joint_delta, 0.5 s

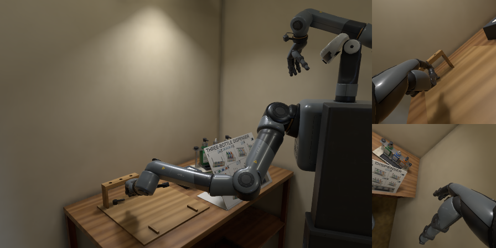R joints 143 30 -81 62 -69 104 -149, 387 117 621, -7 -39 -92, 89 39 -23, 96, tips 17 -13 122, 29 106 123, 6 107 125, -18 107 121. L joints -45 17 78 85 86 -49 -48, -59 779 89, 25 28 -93, -58 -72 -38, 0, tips 35 -77 94, 30 -110 121, 6 -40 65, -13 -37 59. Torso joints 722. Base. Camera -967 268 653, 93 29 -23, 29 -96 -1

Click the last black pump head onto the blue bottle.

Rt500500500i500500500m500500500r500500500 L583574509294503584409500t500500500i500501500m500500500r500500501 B500500500
